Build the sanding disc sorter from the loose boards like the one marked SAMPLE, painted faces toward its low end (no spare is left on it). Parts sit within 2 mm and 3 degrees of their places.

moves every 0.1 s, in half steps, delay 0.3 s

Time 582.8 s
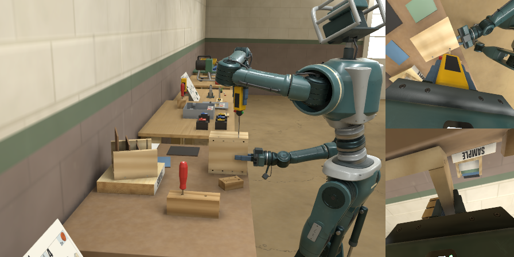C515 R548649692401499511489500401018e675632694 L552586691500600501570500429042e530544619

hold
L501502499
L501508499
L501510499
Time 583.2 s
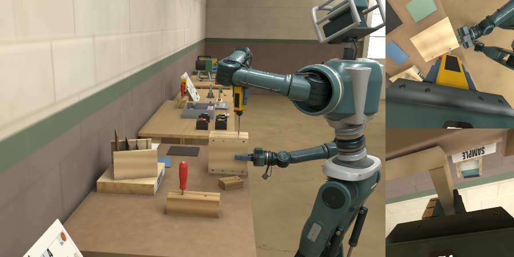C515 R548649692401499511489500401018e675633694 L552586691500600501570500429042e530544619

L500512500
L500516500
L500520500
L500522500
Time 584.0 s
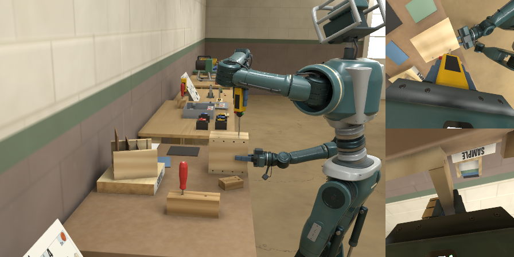C515 R548650691401499511489501401018e675632695 L552588691500600502570501429042e530545619

hold
hold
hold
hold
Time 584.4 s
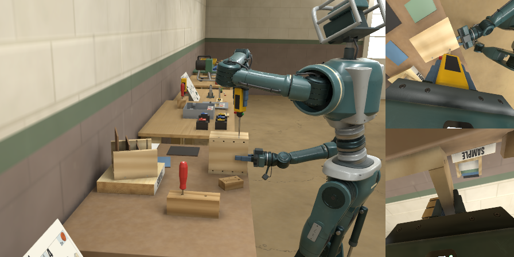C515 R548650691401499511489501401018e675632696 L552588691501600501570500429042e530545619

L497526500
L497526500
L499526499500502503500
L500526500
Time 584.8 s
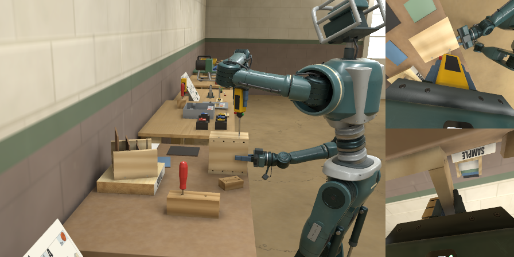C515 R548650691401498511489501401018e675632696 L552588691501600500571500429042e530545619

L497526500
L497526500
L497526500
L499526499
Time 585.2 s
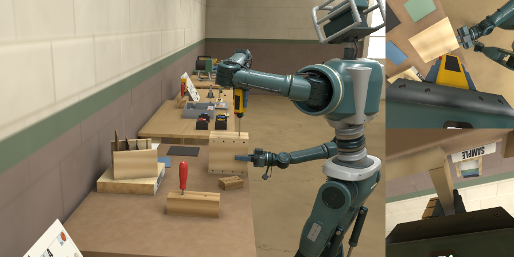C515 R548650691401498511489501401018e675632696 L552589691501600500570500429042e530545619

L499528499
hold
L497526500
L497526500
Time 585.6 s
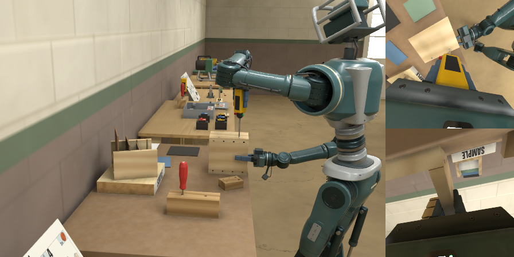C515 R548650691401498511489501401018e675632696 L552589691501600500570500429042e530545619

L497528500
hold
hold
hold
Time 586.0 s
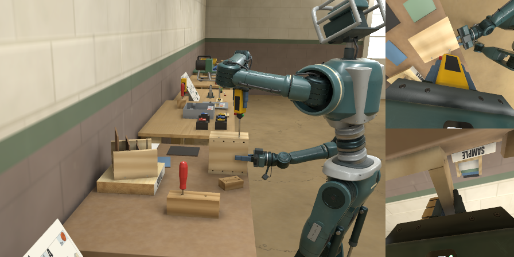C515 R548650691401498511489501401018e675632696 L552590691501600500571500429042e530545619

L497526500
L497528500
hold
hold
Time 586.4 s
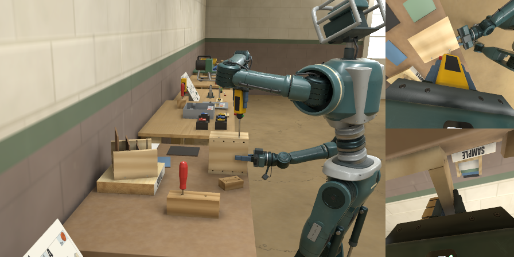C515 R548650691401498511489501401018e675632696 L552590691501600500571500429042e530546619

L499528499
hold
hold
L497528500
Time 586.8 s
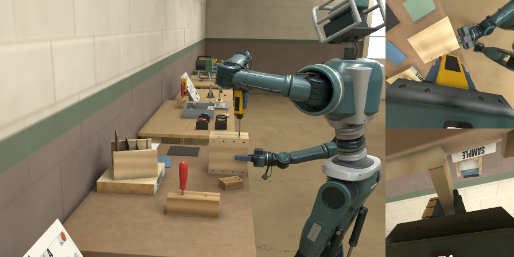C515 R548650691401498511489501401018e675632696 L552590691501600500571499429042e530546619

hold
hold
hold
L497528500
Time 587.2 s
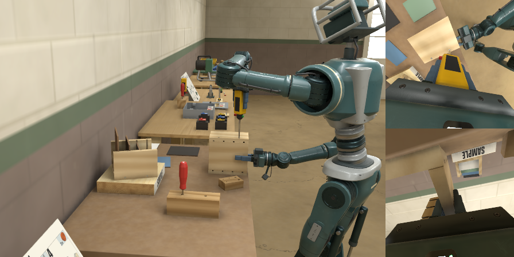C515 R548650691401498511489501401018e675632696 L552591691501600500571500429042e530546619

hold
hold
L499528499
hold
